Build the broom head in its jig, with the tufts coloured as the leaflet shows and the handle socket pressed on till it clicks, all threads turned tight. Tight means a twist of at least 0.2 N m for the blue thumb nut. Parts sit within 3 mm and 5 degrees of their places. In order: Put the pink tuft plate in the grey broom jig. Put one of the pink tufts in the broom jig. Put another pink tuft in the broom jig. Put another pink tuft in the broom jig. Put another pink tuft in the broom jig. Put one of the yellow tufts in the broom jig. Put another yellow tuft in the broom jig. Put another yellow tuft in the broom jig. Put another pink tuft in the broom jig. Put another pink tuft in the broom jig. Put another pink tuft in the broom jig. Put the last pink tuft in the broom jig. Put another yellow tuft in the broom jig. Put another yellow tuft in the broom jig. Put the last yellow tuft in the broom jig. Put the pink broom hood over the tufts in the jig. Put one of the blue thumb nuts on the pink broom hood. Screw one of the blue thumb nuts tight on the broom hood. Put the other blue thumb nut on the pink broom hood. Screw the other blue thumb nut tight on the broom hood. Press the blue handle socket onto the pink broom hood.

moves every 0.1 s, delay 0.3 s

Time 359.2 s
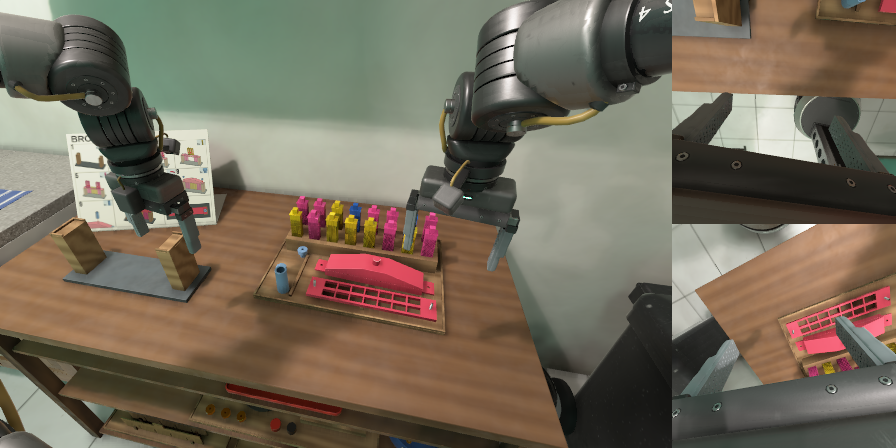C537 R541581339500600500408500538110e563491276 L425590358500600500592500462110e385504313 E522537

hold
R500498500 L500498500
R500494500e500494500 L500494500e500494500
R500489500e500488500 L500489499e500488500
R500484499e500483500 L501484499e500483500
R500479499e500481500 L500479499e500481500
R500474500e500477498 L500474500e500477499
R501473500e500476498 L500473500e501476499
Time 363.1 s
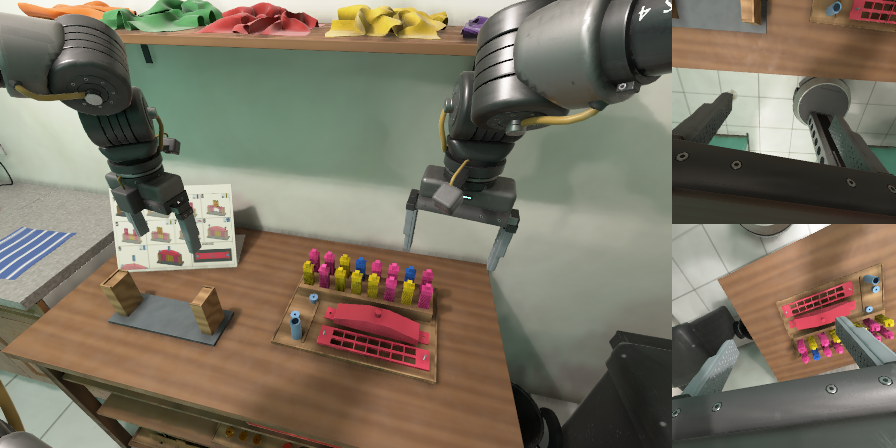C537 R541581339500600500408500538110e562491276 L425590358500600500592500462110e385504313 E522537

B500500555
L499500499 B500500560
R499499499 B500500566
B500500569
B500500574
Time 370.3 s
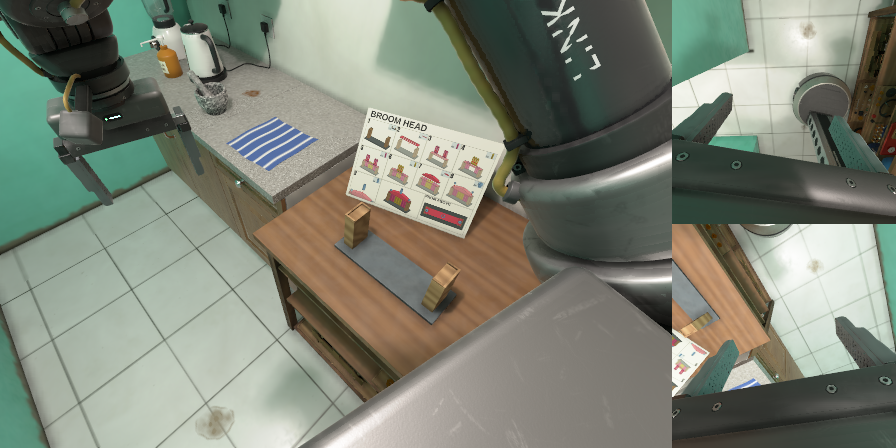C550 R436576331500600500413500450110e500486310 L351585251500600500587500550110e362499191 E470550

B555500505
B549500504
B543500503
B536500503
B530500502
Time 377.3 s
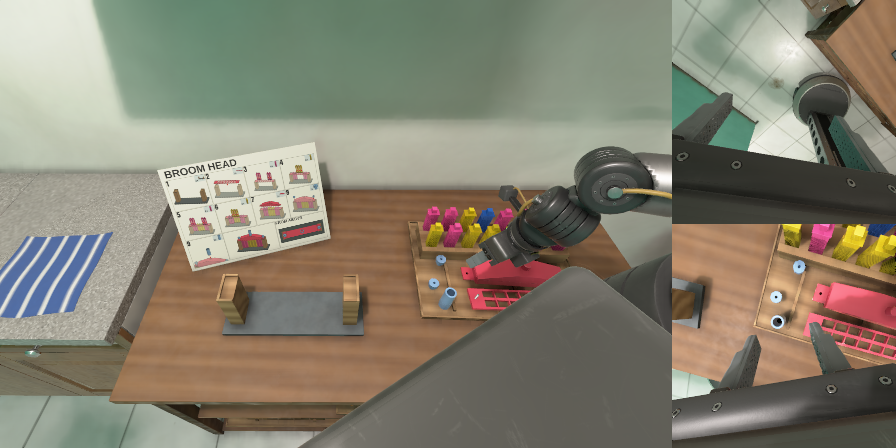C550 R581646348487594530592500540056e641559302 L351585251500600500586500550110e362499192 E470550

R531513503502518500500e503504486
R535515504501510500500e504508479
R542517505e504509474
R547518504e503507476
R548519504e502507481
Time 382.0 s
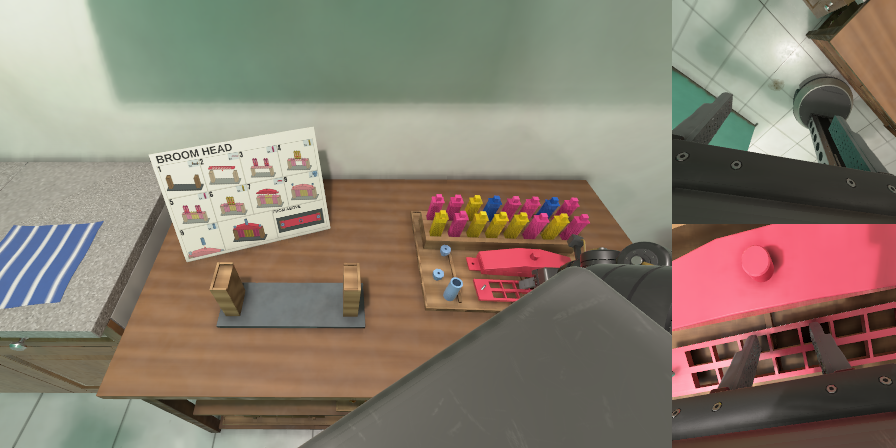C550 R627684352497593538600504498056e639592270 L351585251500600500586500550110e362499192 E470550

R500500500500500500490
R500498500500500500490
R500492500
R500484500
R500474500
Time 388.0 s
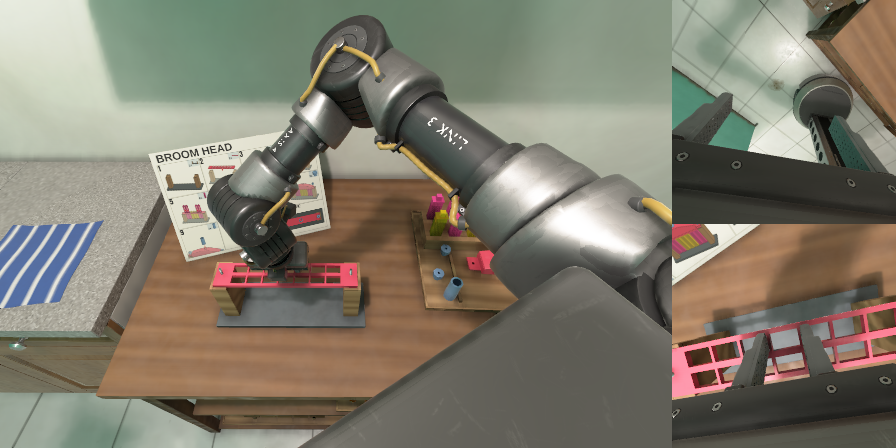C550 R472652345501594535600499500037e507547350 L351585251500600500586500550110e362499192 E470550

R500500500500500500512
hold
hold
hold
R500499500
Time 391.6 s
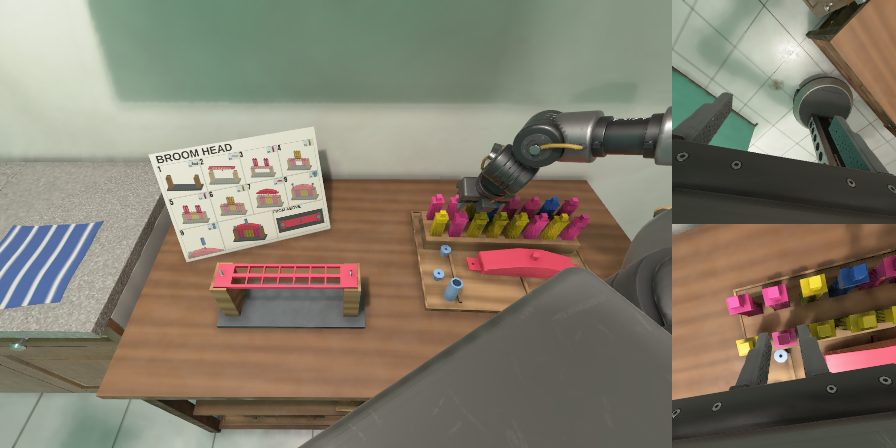C550 R583649390503591542600499496031e625554329 L351585250500600500586500550110e362499191 E470550

R498504499
R497509499500499500500
R498513499
R499514498
R499512499
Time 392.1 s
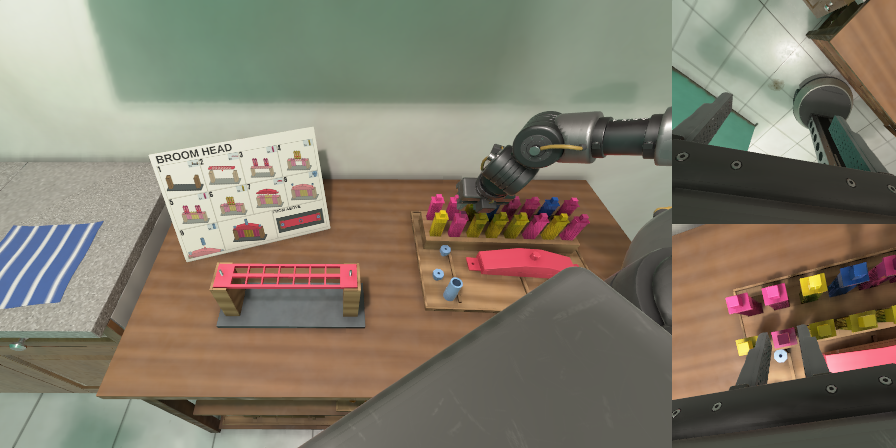C550 R583649390502590543600499496031e625554329 L351585251500600500587500550110e362499191 E470550

R500509500500500501500
R500505500
hold
hold
R500499500500500500469
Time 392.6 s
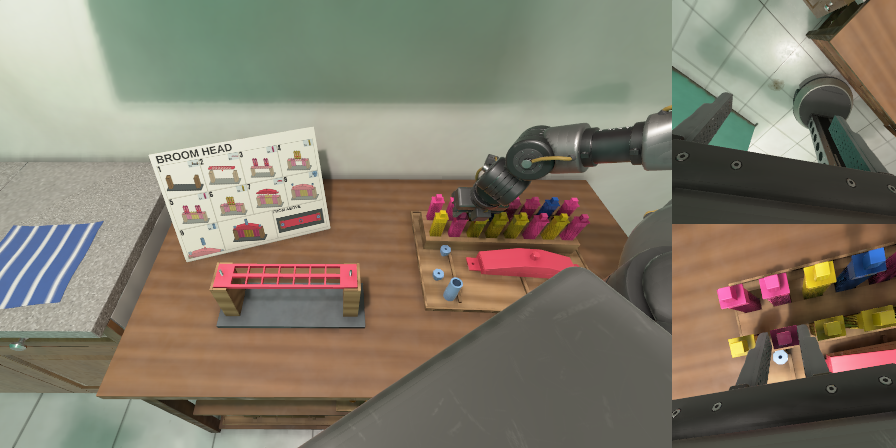C550 R582656389502590543600500497031e623555331 L351585251500600500587500550110e362499191 E470550

hold
hold
hold
R500499500
R500493500
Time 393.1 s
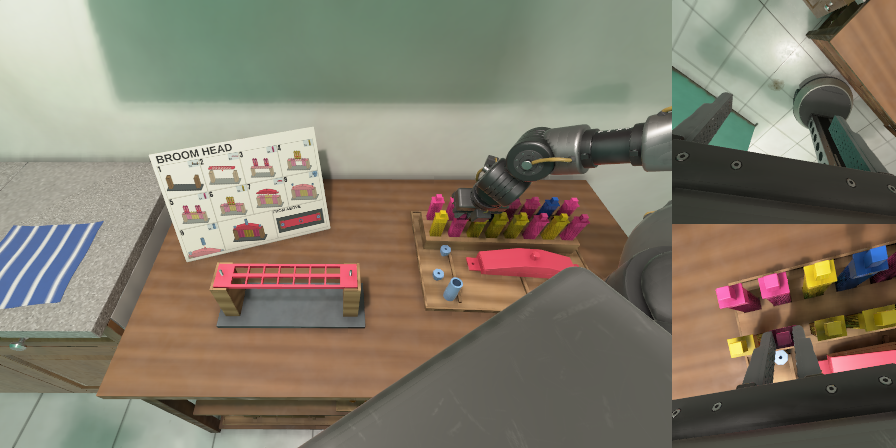C550 R582656389501591542600500497014e623555331 L351585251500600500586500550110e362499191 E470550

R500484500
R500469500
R500457500
R500450499
R499447499
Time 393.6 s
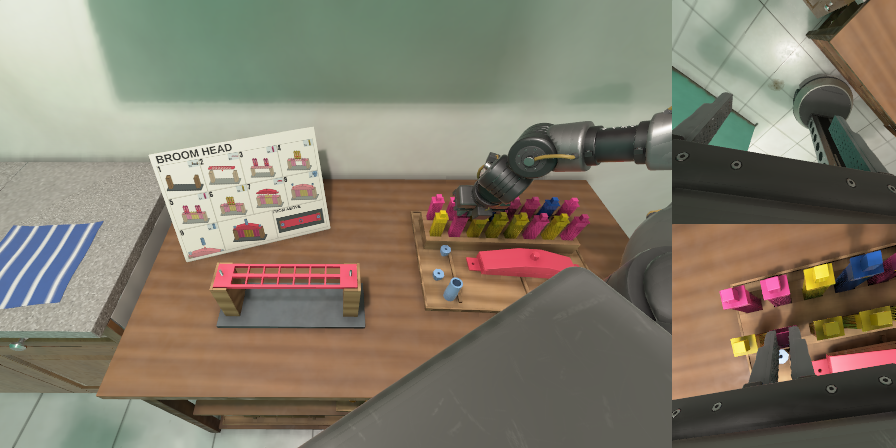C550 R582651389501591542600500497013e625554328 L351585250500600500586500550110e362499191 E470550

R495447499
R488450497
R475458493
R462467489
R454481486e472478529
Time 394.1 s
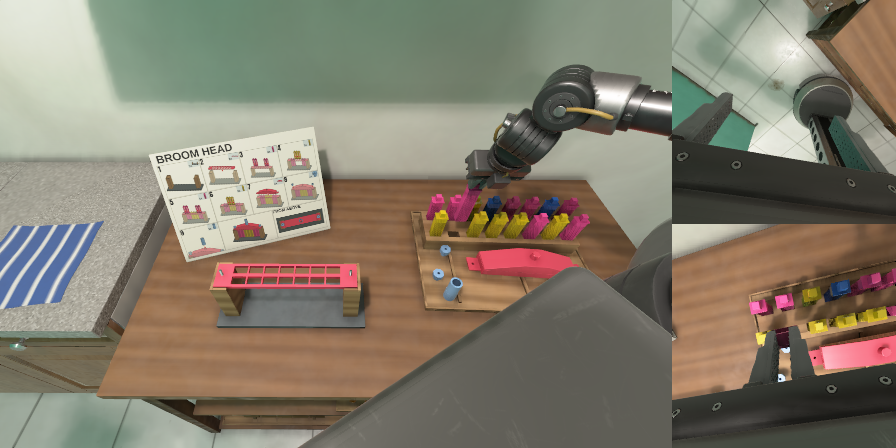C550 R581627389501590543600501497013e628551325 L351585251500600500586500550110e362499192 E470550

R448492484499499499500e464470533
R447497483e456466534
R448500483e452462531
R449500483e446464528
R449499483e442472526
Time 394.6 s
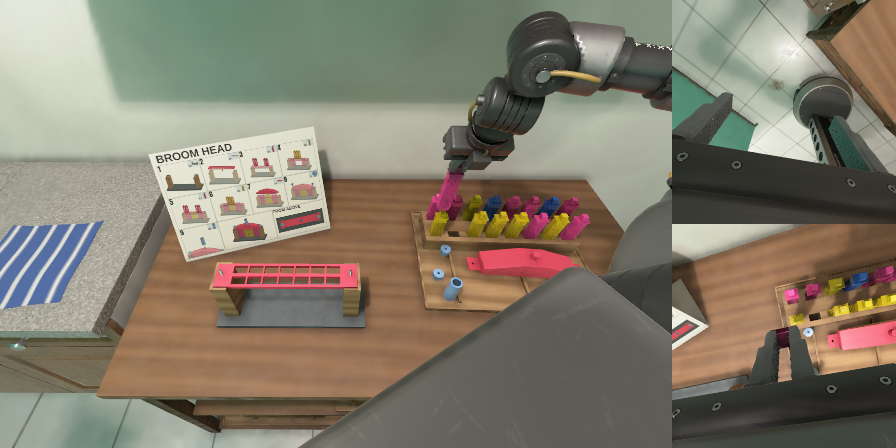C550 R561612383501590543600500497013e616541337 L351585251500600500586500550110e362499191 E470550

R448500482e437473522
R448500483500499501500e435474516
R449499483e435479511
R449499483e435486507
R449500483e436491504
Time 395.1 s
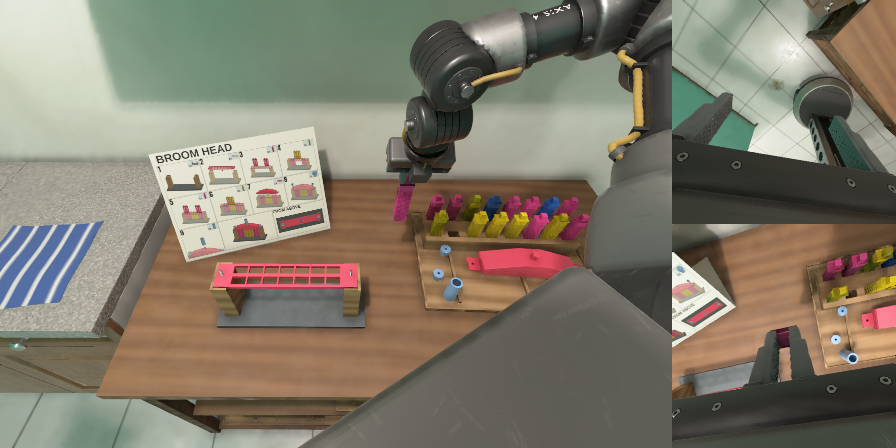C550 R533612373502591542600499497013e585524352 L351585251500600500586500550110e362499191 E470550

R449500483e438492499
R448500483e436486491
R449500483500499500500e440487487
R449499483e445494487
R449499483e449499486
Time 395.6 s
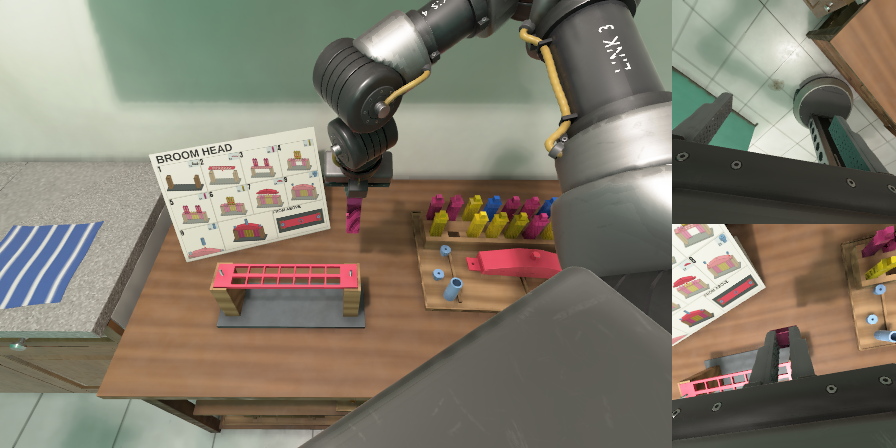C550 R506612364501590543600500498013e550516355 L351585251500600500587500550110e362499191 E470550

R450500483e452502484
R450500483e455504483
R449500483e456504481
R449500484500499500500e458505479
R452500484e461505477
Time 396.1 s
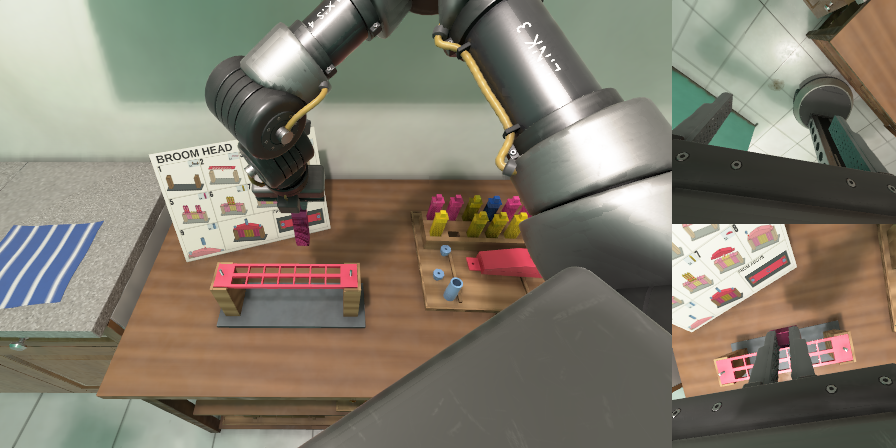C550 R478612355501591543600499499013e520513347 L351585251500600500586500550110e362499192 E470550

R457501485e465503475
R468508489e472507481
R480515494e481513490
R491517498e489513497
R498513500
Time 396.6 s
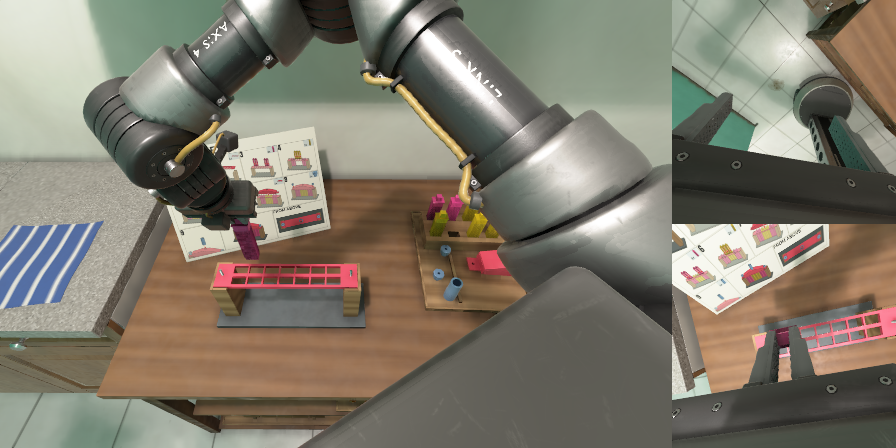C550 R452612346501591542600499499013e498515335 L351585251500600500586500550110e362499192 E470550

R500506501
hold
hold
hold
R501502499
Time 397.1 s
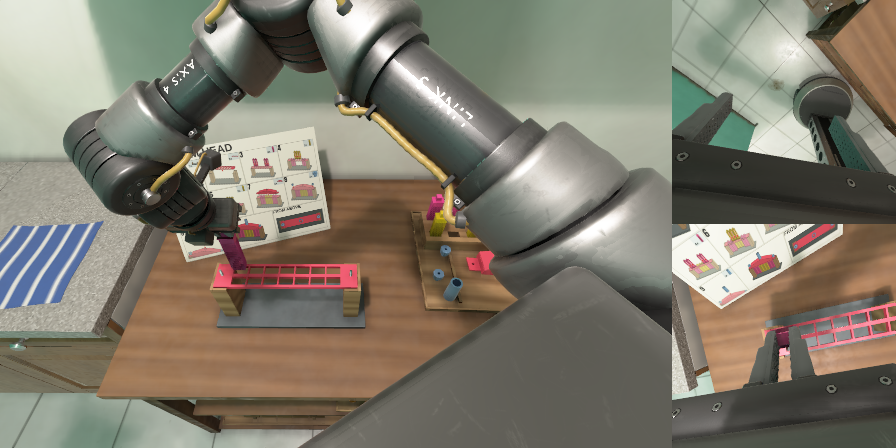C550 R446619345501591542600499499013e491521332 L351585251500600500587500550110e362499191 E470550

R501505499
R500510499
R500514500
R500524500
R500534500
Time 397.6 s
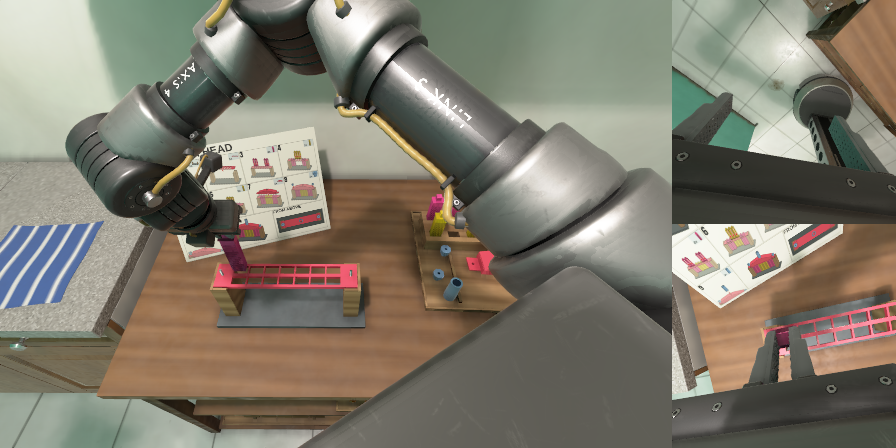C550 R446620344501591542600499500013e491521332 L351585251500600500586500550110e362499191 E470550

R500542500e494536505
R501545500e497542507
R501538500
R501527500
R500518499
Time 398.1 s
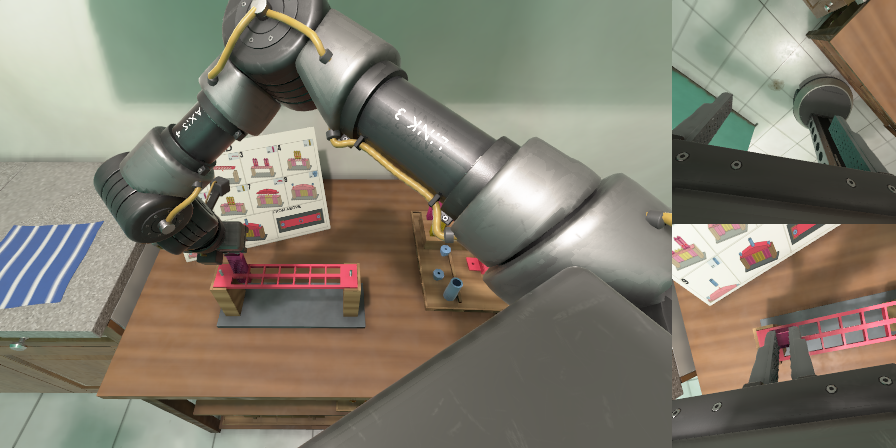C550 R446635344501591542600499499013e488534334 L351585251500600500586500550110e362499192 E470550

R500512498500499501511
R500506499
R501502500500500500500
hold
hold
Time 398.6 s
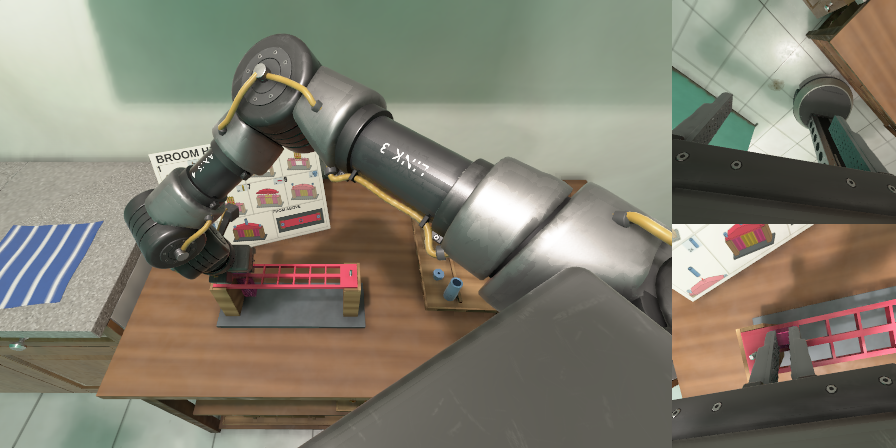C550 R446650344500591542600500500013e487547335 L351585251500600500586500550110e362499192 E470550

hold
R501492500
R504484501500500500507
R515480505
R529481510
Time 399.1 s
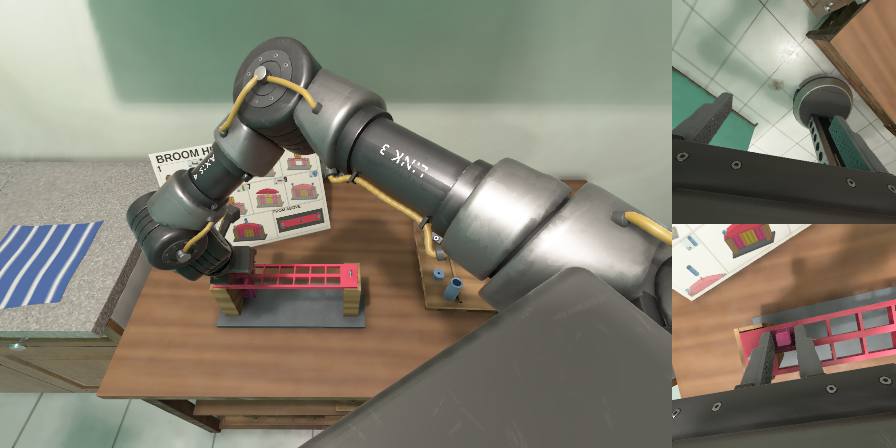C550 R447650344500591542600500500024e487547334 L351585251500600500586500550110e362499191 E470550

R542488515
R550497517e536490525
R554501518500501500500e538492524
R554502517
R553501517
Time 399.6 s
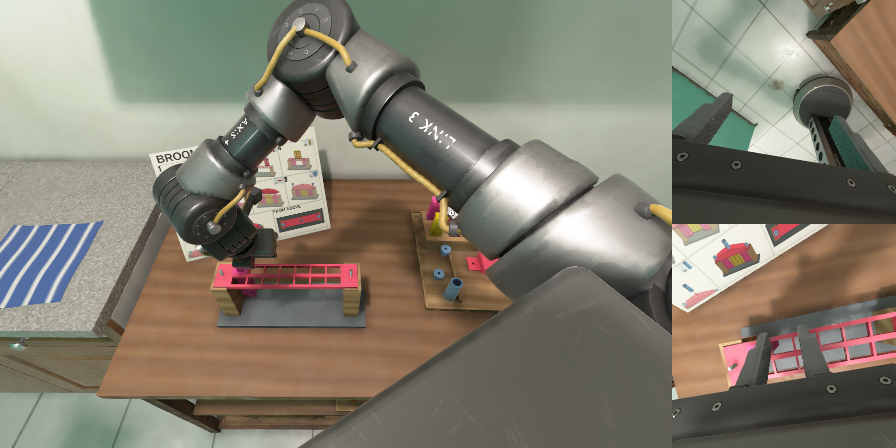C550 R463641350500590543600500500031e500538345 L351585251500600500587500550110e362499191 E470550

R554501518e552501523
R554501518e558507522
R554501518
R554501518500501500500e565509514
R554501518e571513510
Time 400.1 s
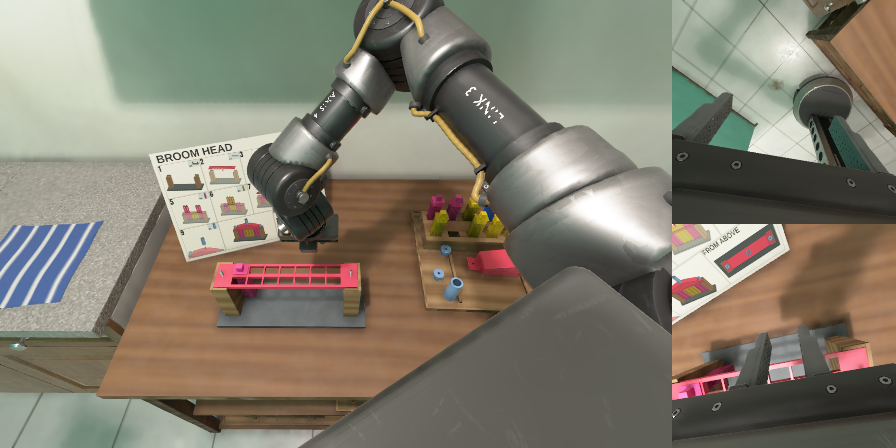C550 R490642359500590543600500499031e520537355 L351585251500600500586500550110e362499192 E470550

R553502517
R553501517e575513497
R554501518
R555501518e575513485
R554501518500501500500e573514478
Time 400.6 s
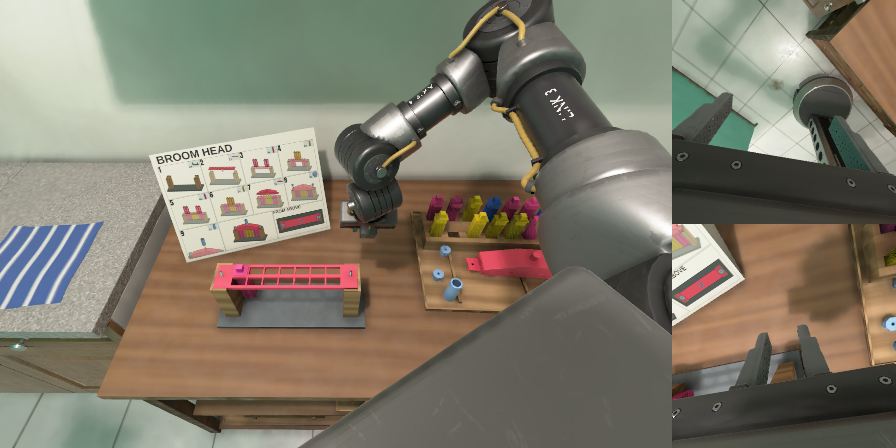C550 R518643368500591542600500499031e556542361 L351586251500600500587500550110e362499191 E470550

R553501517
R554500518
R554501518
R553501518
R553501517
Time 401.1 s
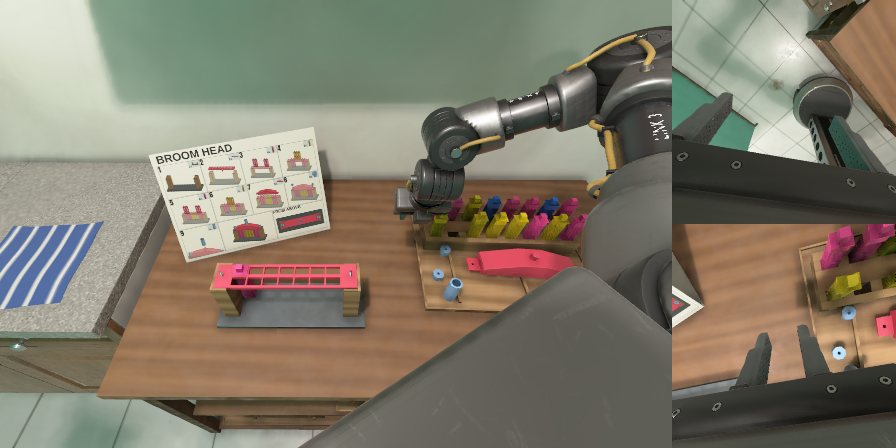C550 R547644378501591542600500498031e596549351 L351585251500600500587500550110e362499191 E470550

R553501517
R553501517500501500500
R553500518
R553500518
R553501518
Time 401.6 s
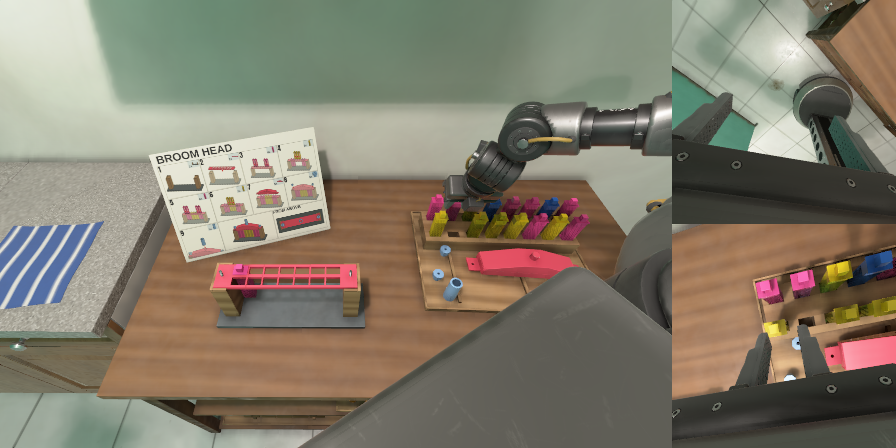C550 R576644387501591542600500497031e621552333 L351585251500600500586500550110e362499191 E470550

R552501517
R553501517
R551501516501501499500
R541506514
R530511510
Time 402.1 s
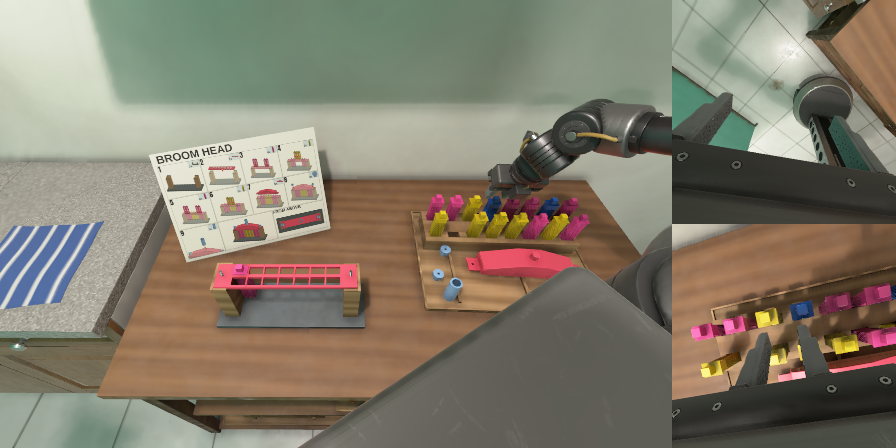C550 R605645397501591542600500497031e631554321 L351585251500600500586500550110e362499191 E470550

R518513506
R507511502
R501506501
R499502500500500500500
hold
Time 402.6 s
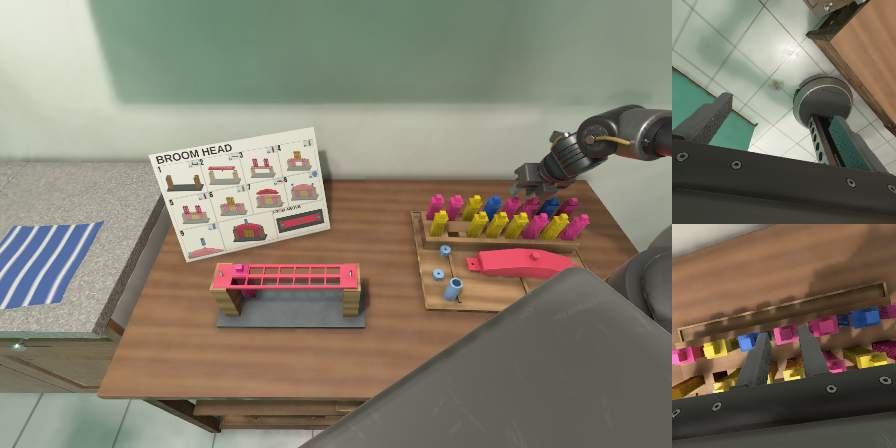C550 R622650403502591542600500496031e631555320 L351585251500600500587500550110e362499191 E470550

R500500499
hold
hold
R500506500
R500512500
R500513501
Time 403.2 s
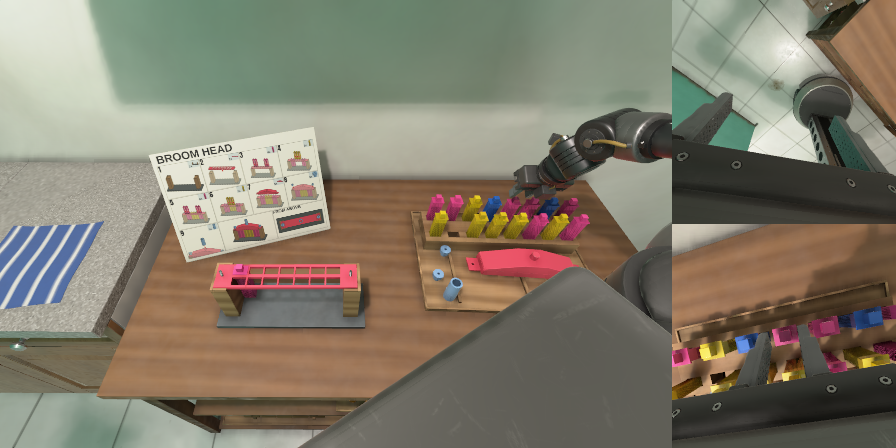C550 R622651403502591542600500496031e631555321 L351585251500600500586500550110e362499191 E470550

R500511501
R500507500500499500500
hold
hold
R500499499500500500469
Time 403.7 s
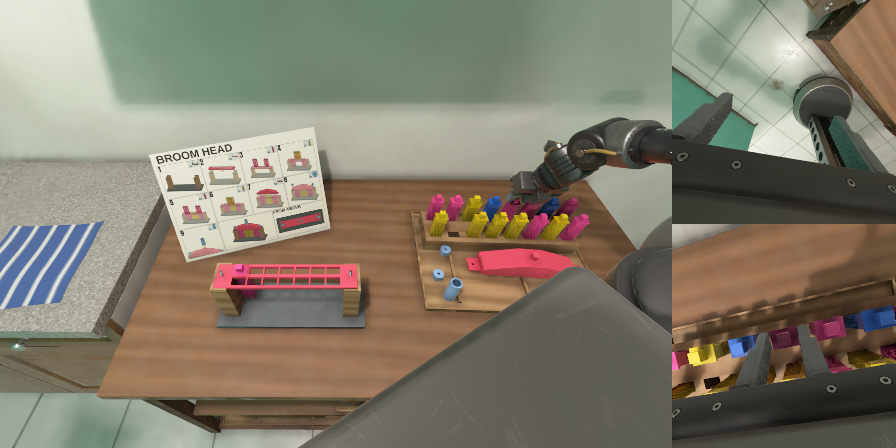C550 R622656403502591542600500496031e629556324 L351585251500600500587500550110e362499191 E470550

hold
hold
hold
R500499500
R500492500
